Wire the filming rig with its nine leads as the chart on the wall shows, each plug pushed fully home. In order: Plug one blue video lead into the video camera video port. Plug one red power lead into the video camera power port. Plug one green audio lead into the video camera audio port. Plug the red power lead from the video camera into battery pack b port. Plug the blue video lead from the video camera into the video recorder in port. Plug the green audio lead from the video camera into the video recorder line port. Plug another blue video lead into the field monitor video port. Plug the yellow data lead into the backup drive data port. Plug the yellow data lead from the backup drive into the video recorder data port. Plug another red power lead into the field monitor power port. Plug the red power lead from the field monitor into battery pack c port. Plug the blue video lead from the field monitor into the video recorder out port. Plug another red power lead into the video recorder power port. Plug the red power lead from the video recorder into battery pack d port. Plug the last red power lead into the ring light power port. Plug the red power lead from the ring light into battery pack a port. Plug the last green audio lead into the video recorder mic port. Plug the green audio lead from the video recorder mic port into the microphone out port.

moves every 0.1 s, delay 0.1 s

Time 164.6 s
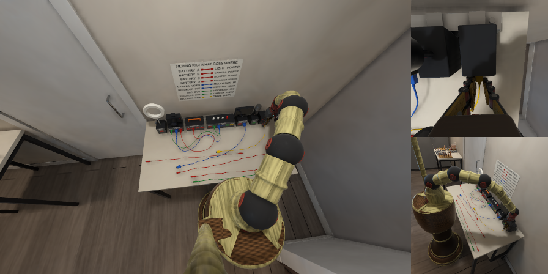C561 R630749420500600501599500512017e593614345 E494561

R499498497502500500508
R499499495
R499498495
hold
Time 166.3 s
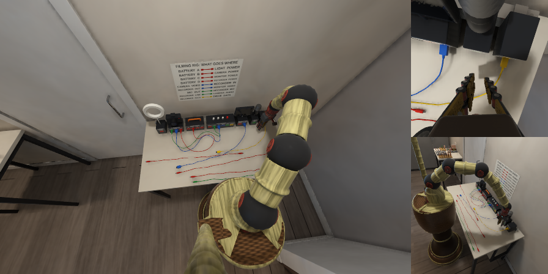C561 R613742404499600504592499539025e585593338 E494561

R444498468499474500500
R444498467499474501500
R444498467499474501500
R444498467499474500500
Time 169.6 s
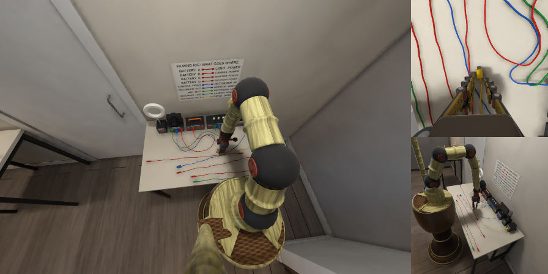C561 R532751358498600500490500599025e537581331 E494561

R502515500
R501511499
R501505500
hold
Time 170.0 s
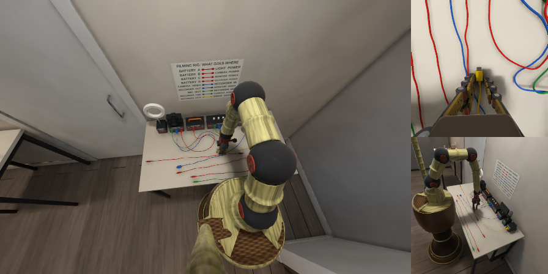C561 R532757358498600499485500599025e537587333 E494561

R501499498500500500490
R501499499500500500475
R501499499
hold
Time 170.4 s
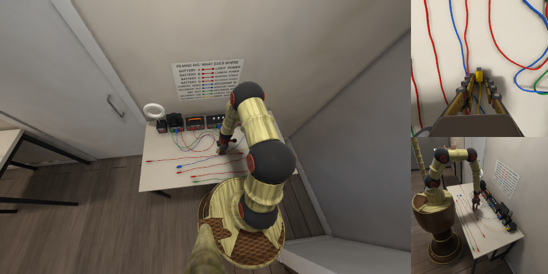C561 R532758358498600499485500599024e537587334 E494561

hold
hold
hold
hold
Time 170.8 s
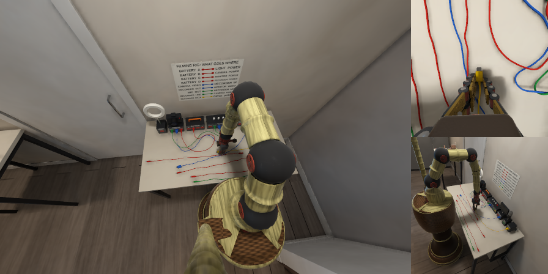C561 R532758358498600499485500599017e537587334 E494561

hold
hold
R501492499
R501483500500501500500
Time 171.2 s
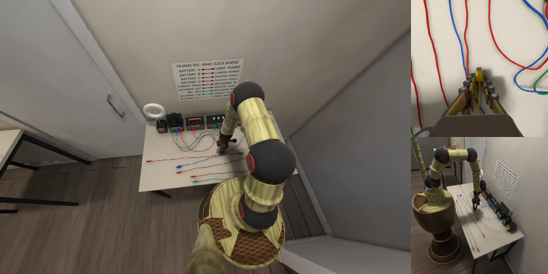C561 R532758358498600499485500599017e537587334 E494561

R503471503500504500500
R507464507500509501500
R511469513500517501500
R514478519500523500500
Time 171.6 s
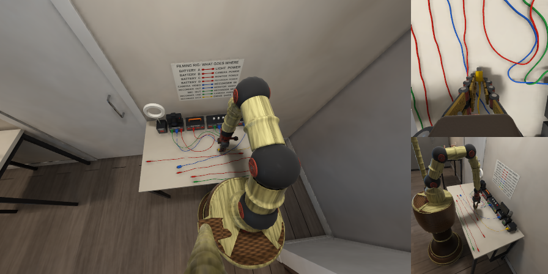C561 R533748360498600500492500600017e539578329 E494561

R516487522499525500500
R516492523500525500500
R515496522500526500500
R515497522501526500500
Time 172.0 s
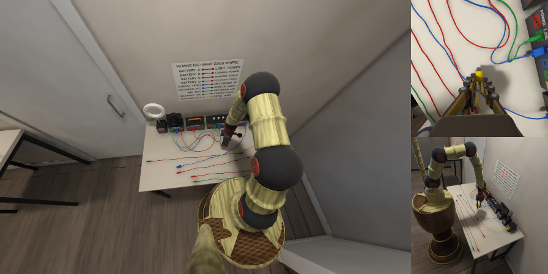C561 R539742369498600500526500596017e543575329 E494561

R516498520500525500500
R516498521501525500500
R516499521501526500500
R515498522501526500500
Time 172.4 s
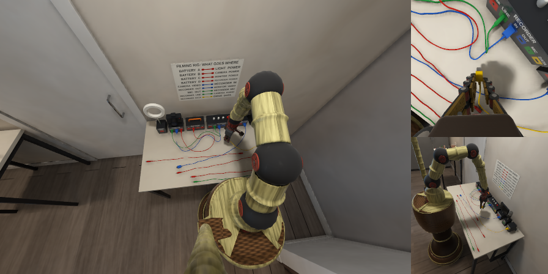C561 R545741378498600501560500580017e547577332 E494561

R515498521500525500500
R515498521500525500500
R516499521501526500500
R515500522501525500500
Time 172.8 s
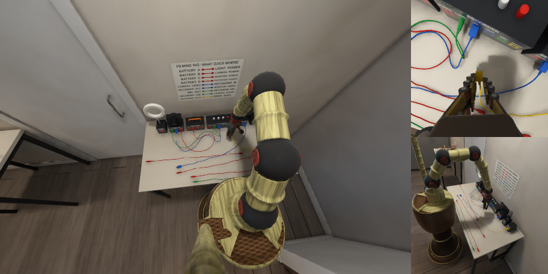C561 R552741387498600502585500552017e551580335 E494561

R515503523500525500500
R515506525501523499500
R513513525501516499500
R509518523501508500500
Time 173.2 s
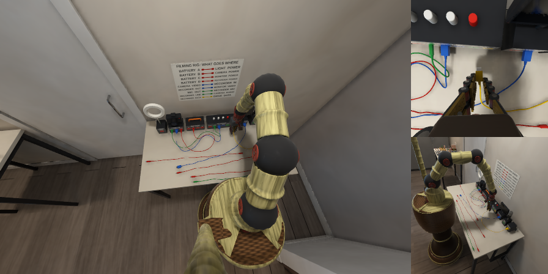C561 R558743398499600502598500518017e554585340 E494561

R505514518
R502507512
R500500508
R499499503
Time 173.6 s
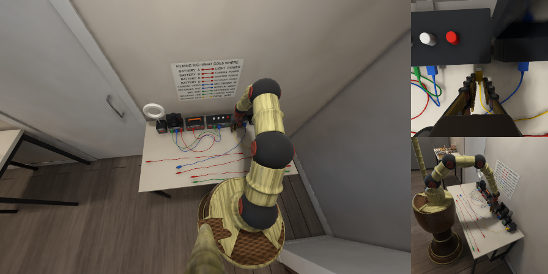C561 R560749405499600503599500511017e556593344 E494561

hold
hold
hold
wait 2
R499497499
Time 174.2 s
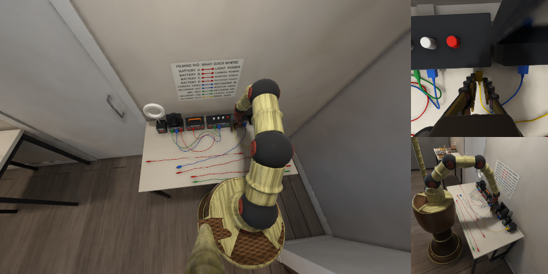C561 R560750407500600503599500511017e556594345 E494561

hold
R499498498
hold
hold
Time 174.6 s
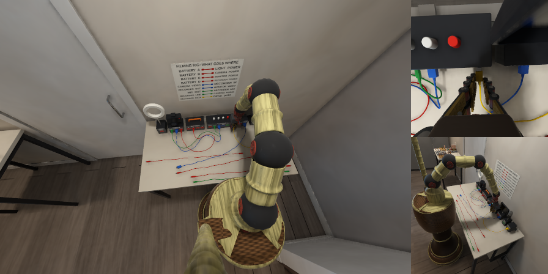C561 R560749407500600503599500511017e555593345 E494561

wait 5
R500498500
R500498502
R500498504
R500498505
R499498505
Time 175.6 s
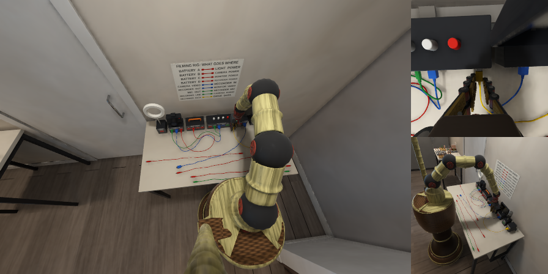C561 R560749408500600503599500511017e555594345 E494561

R499497505
R499496506
R499496508
R499496509
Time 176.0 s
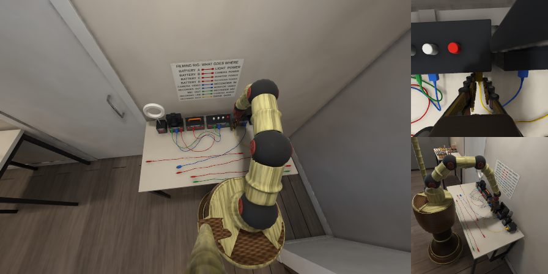C561 R560749410500600502599500511017e555595346 E494561

R499496509
R499496510
R499496510
hold
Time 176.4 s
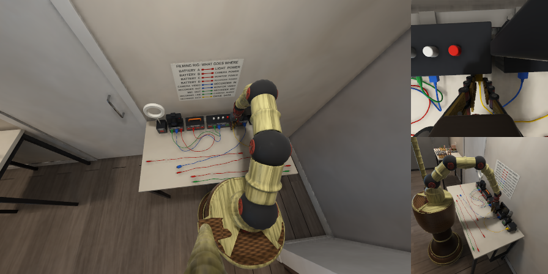C561 R560749412500600502599500511017e555596348 E494561

hold
R500497503502500500510
R500498500502500500508
R500499498
R500498497
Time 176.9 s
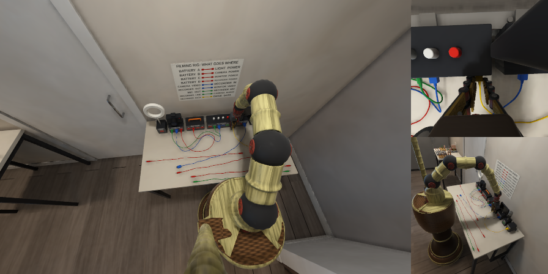C561 R560749411500600502599500511017e555596347 E494561

hold
hold
hold
hold
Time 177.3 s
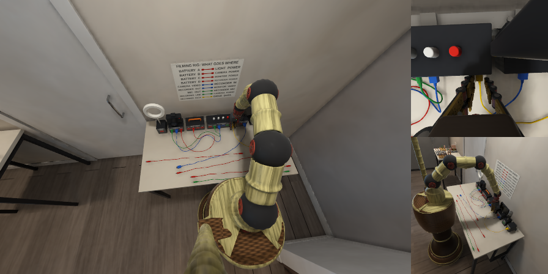C561 R560749410500600503599500511025e555595346 E494561

R500499499
hold
hold
hold
R501492495
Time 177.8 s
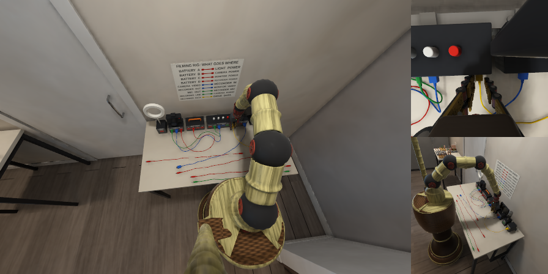C561 R560749410500600503599500511025e555595346 E494561

R501486489500502500500
R502482481500509500500
R504482473500517500496
R505486471500522500500
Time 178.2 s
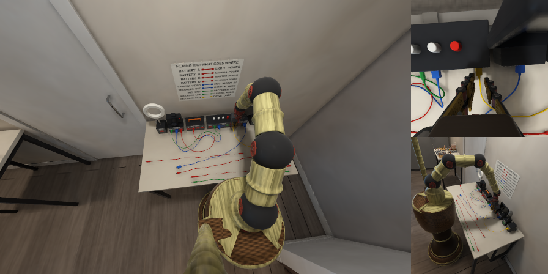C561 R560745406500600503600500506025e555590343 E494561

R505491472499524500500
R504496472499525500500
R504497474499526500500
R504498473499526500500
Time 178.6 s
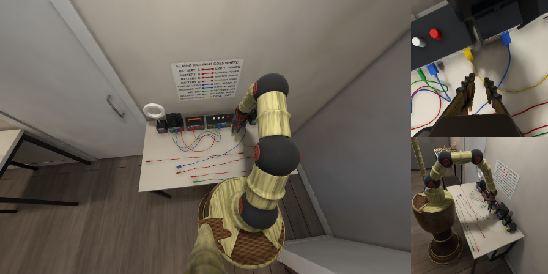C561 R562741395501600503596500472021e556583338 E494561

R505498473500525500500
R505498473500525500500
R504498472500525500500
R504498473500525500500
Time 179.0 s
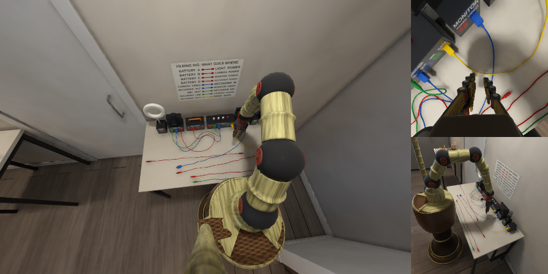C561 R564741384502600502579500439021e557579334 E494561

R504499473499525501500
R504499473499526501500
R505498473500526500500
R505499473500525500500
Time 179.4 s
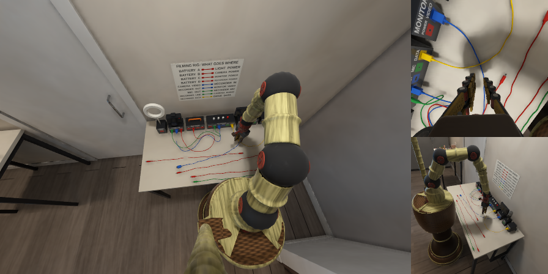C561 R566741373502600501551500414021e559576330 E494561

R504500473500524500500
R504505470499522500500
R505510470500519500500
R504514474500512500500
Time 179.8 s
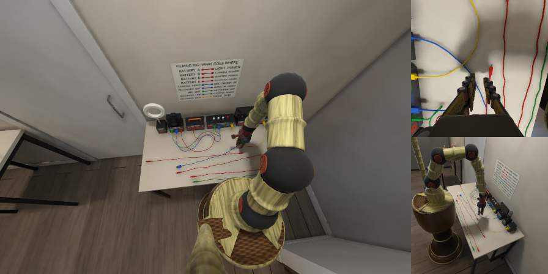C561 R568742362502600501518500402021e560574327 E494561

R503515481
R501511489
R500506495
hold
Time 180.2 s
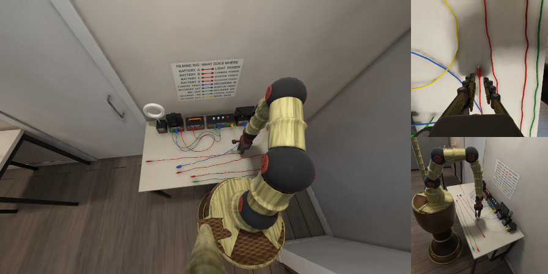C561 R569748354502600500507500400021e562578327 E494561

hold
hold
R500499499
hold
hold
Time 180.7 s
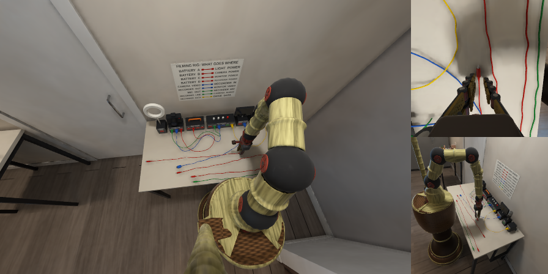C561 R569749354502600500507500400021e563579327 E494561

hold
R500503500
R500509500
R500514500
R500515501
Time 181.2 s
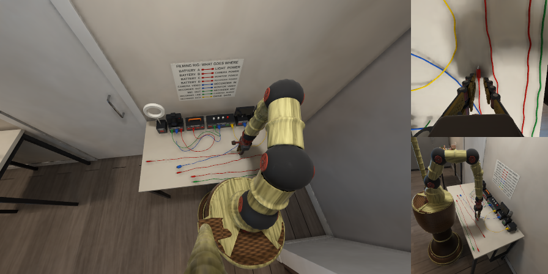C561 R569752354502600500507500400021e563581328 E494561

R499514499
R499510499
R500505498
R500500499
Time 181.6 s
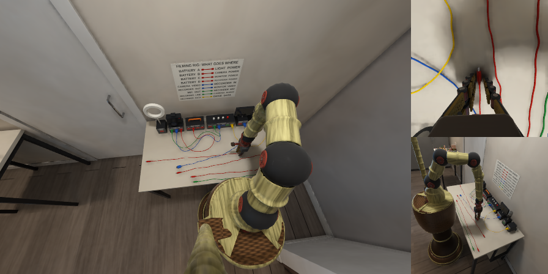C561 R569758354502600500507500400021e563586331 E494561

hold
R500499499500500500479
hold
hold
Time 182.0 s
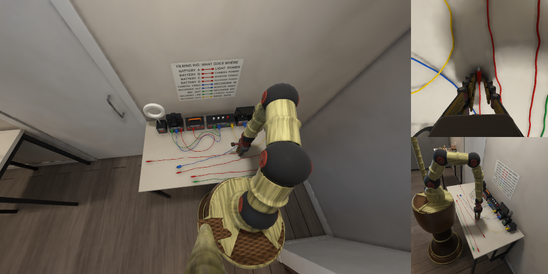C561 R569758354502600500507500400021e563587331 E494561

hold
R500499499
hold
hold
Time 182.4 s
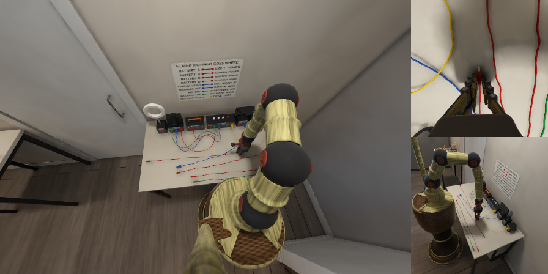C561 R569758354502600500507500400011e563587331 E494561

hold
hold
hold
R500492499
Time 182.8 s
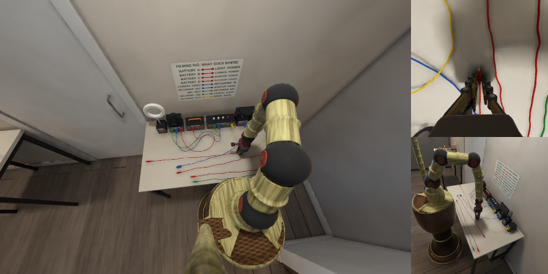C561 R569758354502600500507500400010e563587331 E494561

R500483500500499500500
R501471504500495500500
R501465508500491500500
R503468516500484500500
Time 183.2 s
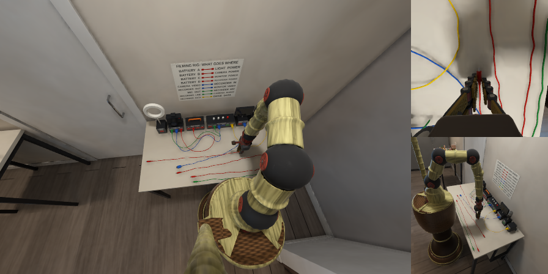C561 R569750355502600501512501401010e563581329 E494561

R504478522499478500500
R505487525499475500500
R505492526500474500500
R505494526501474499500
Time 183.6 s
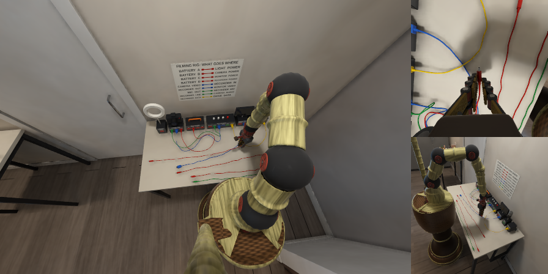C561 R571742365502600501543500410010e563575328 E494561

R505496524500475499500
R504498524501475500500
R504499524501474500500
R505498525501474500500
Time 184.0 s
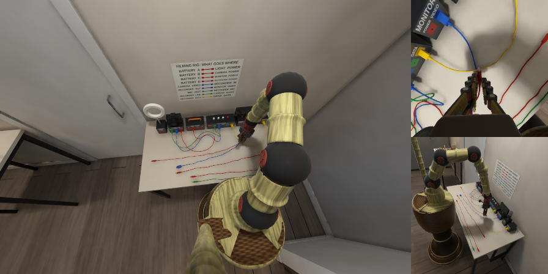C561 R573741375501600502573500432010e563576331 E494561

R505498525500475500500
R505498525501475499500
R504499525501474499500
R504499525501474500500
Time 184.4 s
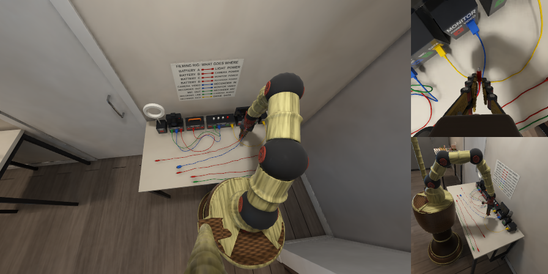C561 R575741386501600503593500463010e564580334 E494561

R504500525500475500500
R505503526501475500500
R505506528501477500500
R504513527501484500500
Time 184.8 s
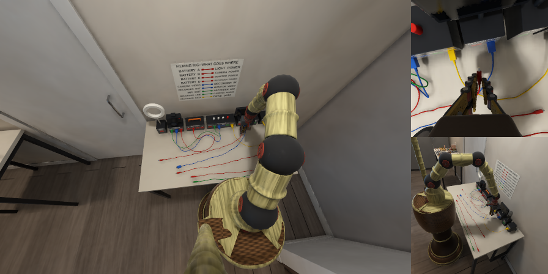C561 R577743398500600503600500500010e565585338 E494561

R503519525501492499500
R501515518
R500507512
R499500507
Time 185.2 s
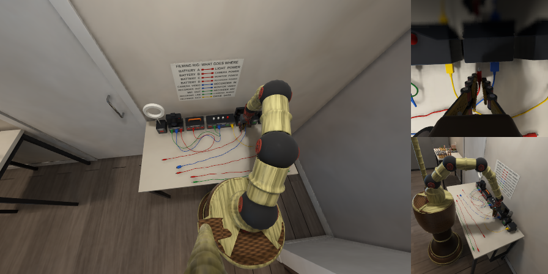C561 R578750407500600503599500511010e566595343 E494561

R499498503
hold
hold
R499499499
hold
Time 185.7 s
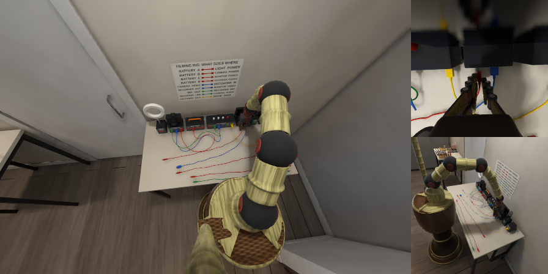C561 R578750409500600504599500511010e566596345 E494561

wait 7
R499498499500499500500
R499498500500498500500
R499498502
R499498504
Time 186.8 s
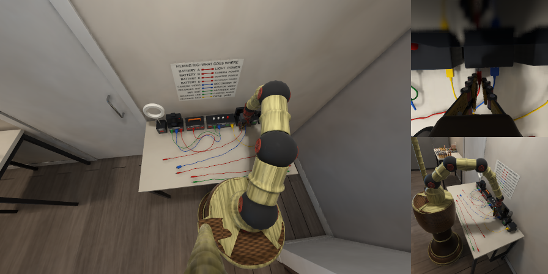C561 R578750409500600503599500512010e566596345 E494561

R499498506
R499498506
R499496508
R499496509
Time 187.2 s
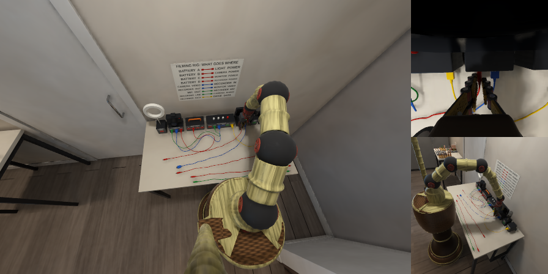C561 R578750411500600503599500512010e566597346 E494561

R499495509
R499495509
R499495509
R499495509
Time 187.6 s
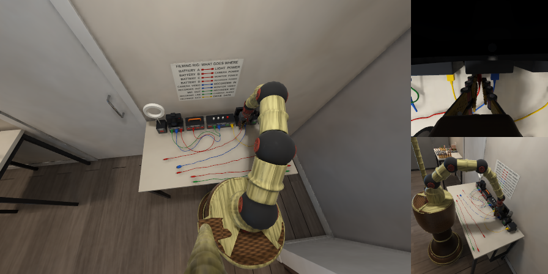C561 R577750413500600501599500512010e565598347 E494561

R499495510
hold
R499495506
R499495506502500500500
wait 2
